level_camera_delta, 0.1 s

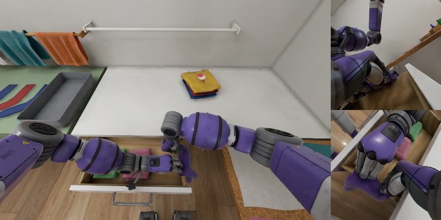R 62 575 204, 62 79 -1, -79 62 0, 1, tips 17 34 125, 21 51 126, 4 48 126, -12 47 121. L 58 573 120, 74 67 0, -67 74 0, 0, tips 13 -37 124, 21 -52 126, 2 -51 127, -12 -48 122. Base. Head 0 52. Camera 1356, 0 78 62, 100 0 0

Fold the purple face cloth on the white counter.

R500500500500500500499t503541479i497474486m501487493 L500500500t508460479i498525488m503516491r500501500 B500500500 E500500
